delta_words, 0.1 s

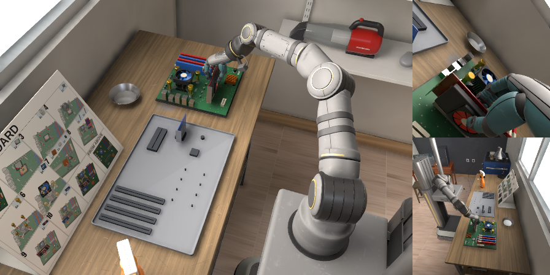R 57 840 982, 0 100 3, -96 -1 29, 14, tips 13 27 105, 20 53 105, 6 53 106. Base. Camera 926, 2 76 65, 100 -3 0

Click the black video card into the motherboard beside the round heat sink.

R right 1 down 7 near 1 close 14t501514496i499494498m499492497 B500500500
